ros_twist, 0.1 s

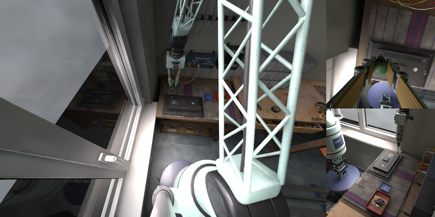R 714 197 250, 0 0 -100, 5 -100 0, 30. Camera 50 217 882, 54 5 -84, 9 -100 0

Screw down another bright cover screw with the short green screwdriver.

twist: {linear: {x: 0.005, y: -0.002, z: 0.009}, angular: {x: 0.00, y: 0.01, z: 1.50}}
gripper: {position: 0.000}
